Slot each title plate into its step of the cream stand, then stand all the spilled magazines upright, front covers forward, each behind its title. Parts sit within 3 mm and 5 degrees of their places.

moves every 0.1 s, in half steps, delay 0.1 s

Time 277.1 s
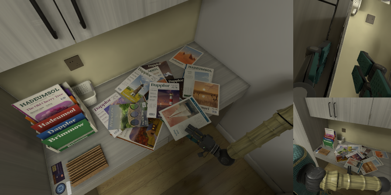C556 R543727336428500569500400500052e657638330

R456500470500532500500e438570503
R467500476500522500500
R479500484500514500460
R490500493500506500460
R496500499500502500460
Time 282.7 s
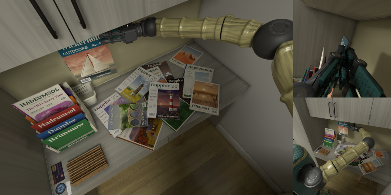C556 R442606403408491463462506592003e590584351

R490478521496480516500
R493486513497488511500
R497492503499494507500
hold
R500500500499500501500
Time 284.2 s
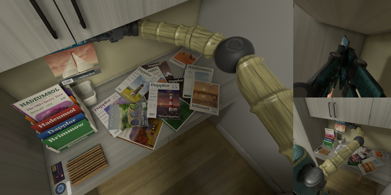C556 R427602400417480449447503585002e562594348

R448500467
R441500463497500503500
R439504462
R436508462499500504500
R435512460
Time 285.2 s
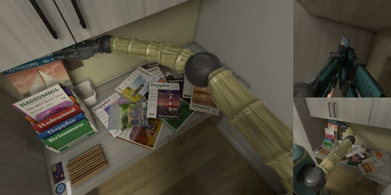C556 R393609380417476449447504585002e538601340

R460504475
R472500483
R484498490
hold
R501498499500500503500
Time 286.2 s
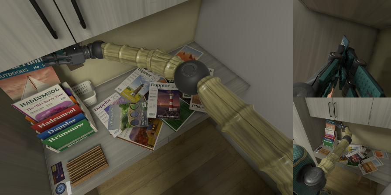C556 R385612375417476450447503585002e529604335

R504528504
R510518504499502501500
R513512504
R510514504
R506520503
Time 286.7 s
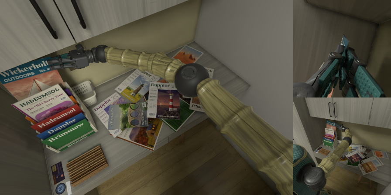C556 R386618377416476451449504586002e529608335

R500530497500500500500
R496536496
R493538493501500499500
R492538492501500496500
R492532492501500496500
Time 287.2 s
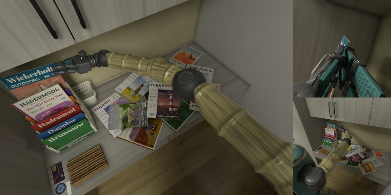C556 R386628376416478451449504586002e528612334

R492524492
R494514494500500500500
hold
hold
hold
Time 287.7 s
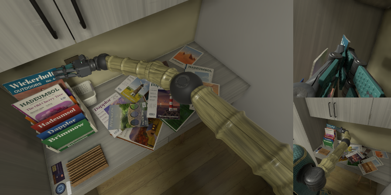C556 R384633375415480450449504586002e526615332

hold
hold
R499502499
R500508500
R500510500
R500510500
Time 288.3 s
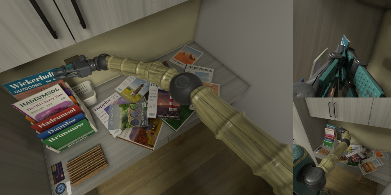C556 R384633375416480450449504586002e525616332

R501510499
R501510499
R500510500
R499510499
R499498499
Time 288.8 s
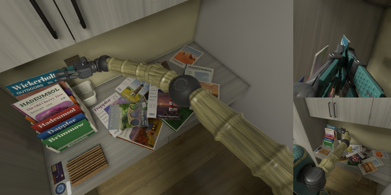C556 R384636375416480450449504586002e524618331

hold
hold
hold
hold
hold
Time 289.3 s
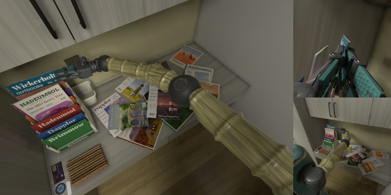C556 R384636375416480450449504586002e524617331

R501500499500500500515
hold
hold
hold
R506500506501500499500
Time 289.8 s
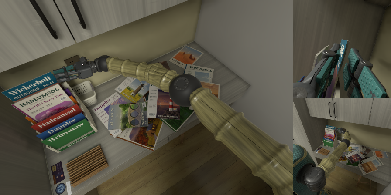C556 R384636375415480450449504586018e525617332

R521500513504500493500
R538500524507500487537
R552498533510500484500
R558500535511498483500
R557500534511498480500
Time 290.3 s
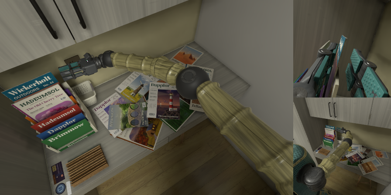C556 R392636380414489450449504586039e532611337

R548500528510500484500
R535498521508500489500
R521500513504500493500
R507500504501500496500
R500502500
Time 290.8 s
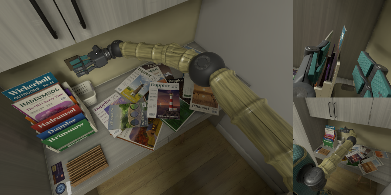C556 R403636387414504449450504586055e542602342

hold
hold
R517512506494504500500
R537530511489510497500
R561548521482516496500
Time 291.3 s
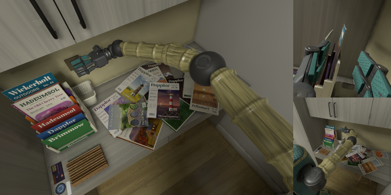C556 R404637387413504450451506587055e544602342

R576558528476520496500
R588570531472522494500
R592574530469524494500
R595574533469526494500
R595576533469526494500
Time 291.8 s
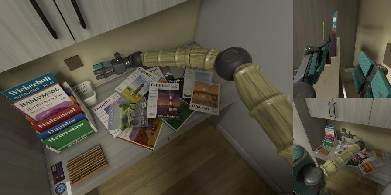C556 R425654395405498468469529591055e570606350

R598574530470526496500
R599572525470526496500
R603568518470524496500e606536496
R607566511470524496500e612540490
R609560504470526499500e616538483
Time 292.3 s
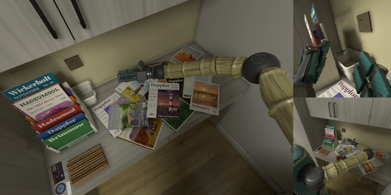C556 R452675403400497493493555583055e599616351

R612554496472524500500
R615548487473524501500
R616544480475524503500
R616536472476522504500
R615530468477522503500
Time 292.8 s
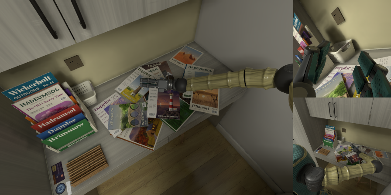C556 R484689401402499518511576564055e631626344

R615524462479520504500
R615522456479520507500
R615520453480520506500
R615520453480520506500
R613520455480520506500
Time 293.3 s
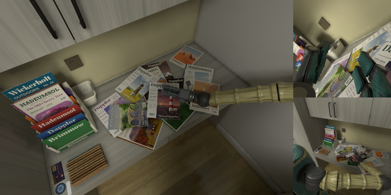C556 R516696390407501538519588544055e662629329

R613520455480520506500
R613520455480520506500
R615520453480520508500
R615522453482520507500
R615520456480522506500
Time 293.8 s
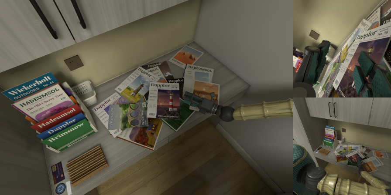C556 R548702378417506555521595522055e684624312

R613520455480522506500
R613520455480520506500
R613522455480520506500
R612520456480520506500
R599518460483518506500
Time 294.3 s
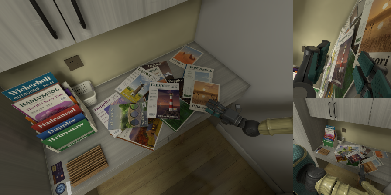C556 R581708366429514569518598499055e700615295

R582514469486516503500
R558512476489510503500
R537506486493506501500
R518504493497504500500
hold
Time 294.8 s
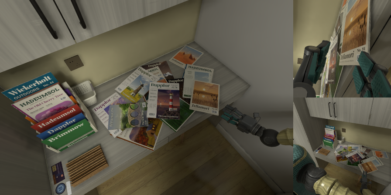C556 R601712358437520575513598485055e708608283

hold
hold
hold
R499518499506500506500
R499538499513500510500
R496554499517500514500
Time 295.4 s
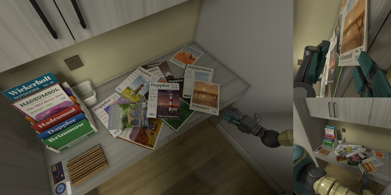C556 R602713357438518576512598486055e707609285

R493560501520500517500e455572557
R483544514516500513500e459564547
R473530527510502507500e465548538
R466510537
R466502537500500500500
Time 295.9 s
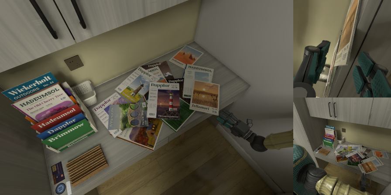C556 R598726361437500577500600500055e697624298

R472498531500500500500
R480498523
R490498513
hold
R499498499
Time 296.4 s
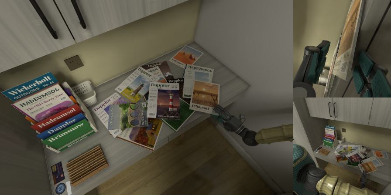C556 R592726368437500578500600500055e693627302

R499498499500500500460
R499500499500500500460
R499500499500500500460
R500498500500500500460
R500498500500500500481
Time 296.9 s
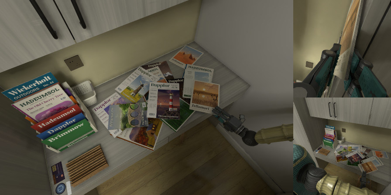C556 R592726368437500578500600500014e693627302

hold
hold
hold
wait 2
R499476499506500503500
R497454497510500504500
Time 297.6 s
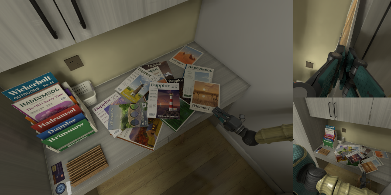C556 R592726368437500578500600500004e693627302

R492438494516502504500
R482436487517506506500
R456456470513516504500
R432480452506524503500
R419494442503528503500e453562535
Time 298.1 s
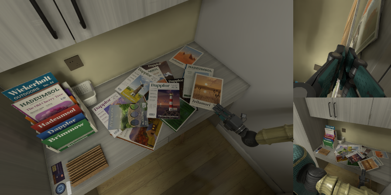C556 R587713365442490581497599510004e694625301

R417498442503528500500e446572537
R417502442503528500500
R415502443501528501500
R412506443499528501500
R411508445499530501500
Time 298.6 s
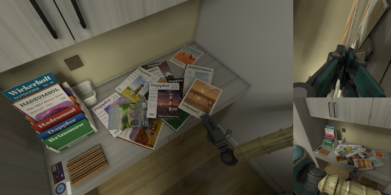C556 R566712349468489594500599511004e678644312

R411510448500530500500
R415512452500528500500e397610504
R429520460497524500500e425608473
R448528467494516503500e455596455
R469536480494508503500e480572452
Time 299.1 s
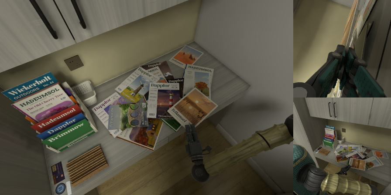C556 R544716336495493600502600508004e651673315

R484542490493504501500e496552456
R496538496493502501500e507538459
R499532499494500503500e511530463
R500518500e508516477
hold
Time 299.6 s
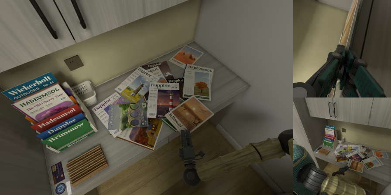C556 R539726333500500600500600500004e650687303

hold
hold
R500500497499500499540
R500500497499500499540
R500500500500500500540
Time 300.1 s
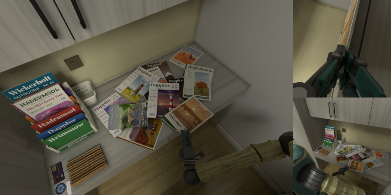C556 R539727333500500600500600500008e650688302

R500500500500500500522
hold
hold
R507500504500496500500
R523500514500488500500
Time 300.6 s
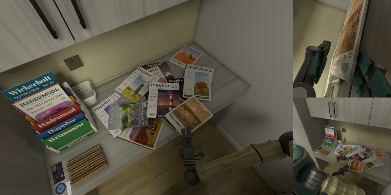C556 R540727333500500600500600500052e650688302

R540498525500480500500
R552498535500472500500
R559500540501468499500
R565500540500468500500
R565500540499466499500
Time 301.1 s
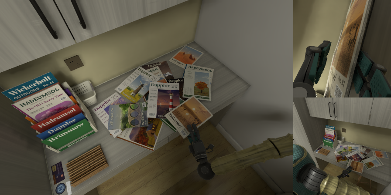C556 R551727341480500598500600500052e667672304

R564498541499466499500
R565500540500466500500e571412483
R566498541500466500500e562416480
R564500538499468499500e551426480
R558500535499472499500
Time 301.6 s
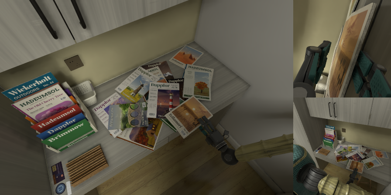C556 R569727352451500587500600500052e686647301

R548500528499476499500
R534498520501482499500
R518498513501490499500
R506500506500496500500
hold
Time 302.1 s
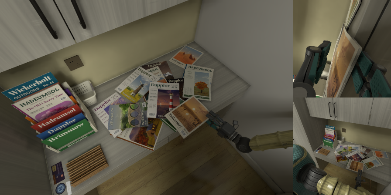C556 R580727359435500576501600500052e694635298

hold
R499500499500500500460
R499500499500500500460
R499498499500500500460
R499498499500500500469
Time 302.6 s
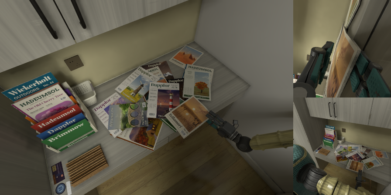C556 R580727359435500576500600500031e694635298

hold
hold
hold
hold
R499486510504496493500
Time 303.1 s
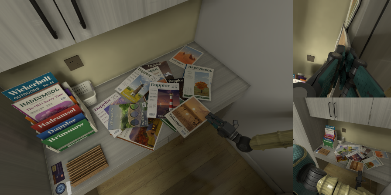C556 R580727359435500576500600500003e694635298

R496468521511490486500
R492450534517484480500
R487438541523480477500
R487428547527478473500
R486422548530476470500
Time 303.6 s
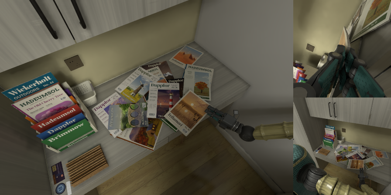C556 R578715367425502566515598515003e696628298

R479422541533476473500
R472428534534474475500
R466430528534474477500
R465430524535474479500
R465434516537476480500
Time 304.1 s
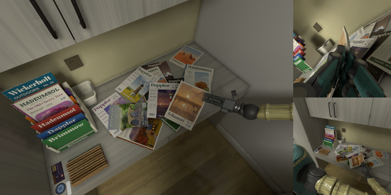C556 R571696376411505546530582549003e699618297

R466438508537476483500
R466442500540474486500
R465442496540474486500
R463432494540474489500
R463416492540474492500e497496503
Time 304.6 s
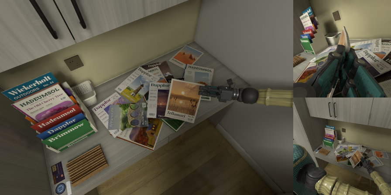C556 R561679377404508525526553581003e698614298

R463404492537474494500e497490506
R460400494534476497500e493492510
R441404500524478501500e479500527
R419422501511480506500e462510547
R400444510497486511500
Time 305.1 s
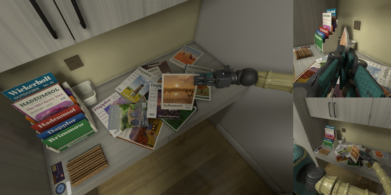C556 R548655376400508505506526596003e696612301

R388464513484490513500
R383474513479492513500
R381480514476492513500
R380480513476492513500
R381478514477492511500e408536564
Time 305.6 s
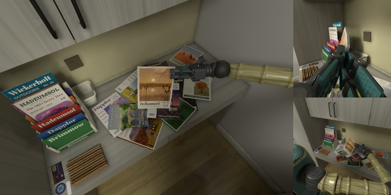C556 R518646380400497494493541591003e677618320

R383474516483492511500
R387470517490490510500
R387464520496488510500
R388460521501486507500
R390456523508486506500
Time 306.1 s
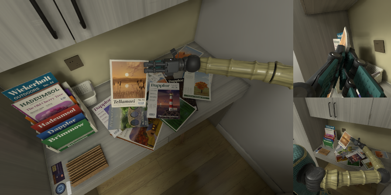C556 R486638385402487483479548585003e650624337

R391450524514486506500e383490544
R395444525520484506500e380484538
R400442527527482504500e371470535
R401438528533482504500e367462528
R404438528535482504500
